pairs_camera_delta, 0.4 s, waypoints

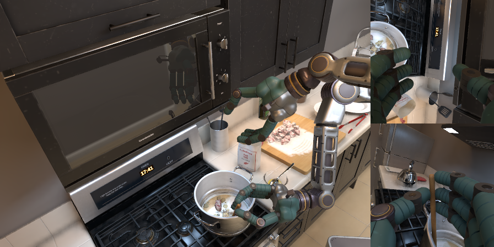R 218 336 1059, -99 8 -11, -13 -81 57, 6, tips 0 -18 231, 37 16 234, 0 17 234, -37 17 234. L 202 -6 1010, -62 46 64, -57 -82 5, 83, tips 0 57 232, 37 -55 234, 0 -54 234, -37 -55 235. Camera 1164, -11 -81 -57

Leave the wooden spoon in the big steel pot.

R: position x=+0 y=+0 z=+0 rotation rx=-0.4 ry=-0.1 rz=-0.1 grip=+3 thumb thumb_x=+0 thumb_y=-1 thumb_z=+0 index index_x=+0 index_y=+2 index_z=+0 middle middle_x=+0 middle_y=+2 middle_z=+0 ring ring_x=+0 ring_y=+1 ring_z=+0 | L: position x=+0 y=+0 z=+0 rotation rx=+0.4 ry=+0.2 rz=+0.1 grip=+1 thumb thumb_x=+0 thumb_y=+0 thumb_z=+0 index index_x=+0 index_y=+0 index_z=+0 middle middle_x=+0 middle_y=-1 middle_z=+0 ring ring_x=+0 ring_y=-1 ring_z=+0
